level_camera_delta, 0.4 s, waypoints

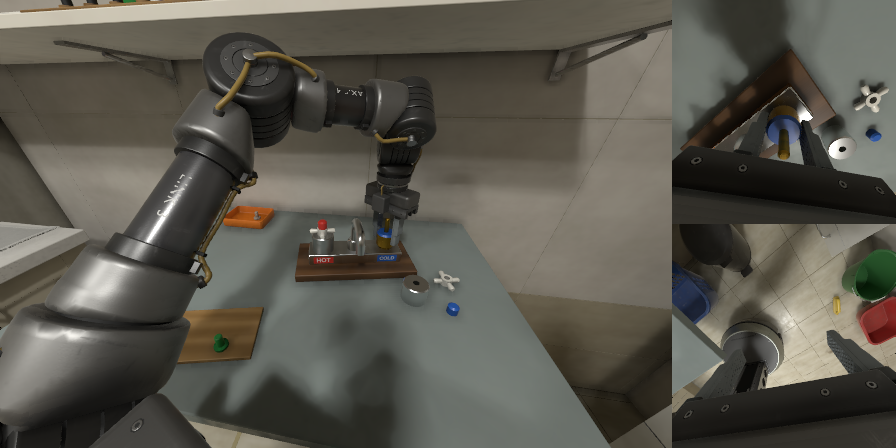R 502 250 17, 0 100 0, 86 0 -51, 110. L 119 288 453, 0 100 0, 66 0 -76, 41. Base. Head 31 29. Camera 368, 0 49 87, 100 0 0

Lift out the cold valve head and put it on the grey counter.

R500500500 L499496500500439500486 B500500500 E500500
